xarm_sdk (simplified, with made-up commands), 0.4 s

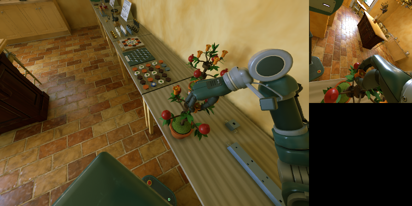R 405 45 1246, 1 5 -100, -46 89 4, 9, tips 15 34 124, 24 58 125, 6 57 125, -10 43 56, -22 42 51. Base. Camera 117 40 1594, 50 34 -79, 56 -83 0
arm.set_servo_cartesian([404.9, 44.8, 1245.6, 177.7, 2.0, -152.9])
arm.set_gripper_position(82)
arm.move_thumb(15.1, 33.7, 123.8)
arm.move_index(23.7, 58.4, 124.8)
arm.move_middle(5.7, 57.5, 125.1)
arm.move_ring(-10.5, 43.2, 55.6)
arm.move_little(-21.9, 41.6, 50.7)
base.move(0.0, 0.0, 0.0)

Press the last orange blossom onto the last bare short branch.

arm.set_servo_cartesian([410.3, 60.9, 1237.2, 177.8, 2.6, -149.5])
arm.set_gripper_position(0)
arm.move_thumb(15.4, 48.7, 118.8)
arm.move_index(22.0, 51.7, 122.3)
arm.move_middle(5.5, 51.2, 122.3)
arm.move_ring(-10.2, 42.6, 55.6)
arm.move_little(-21.3, 41.3, 50.9)
base.move(0.2, 0.0, 0.0)
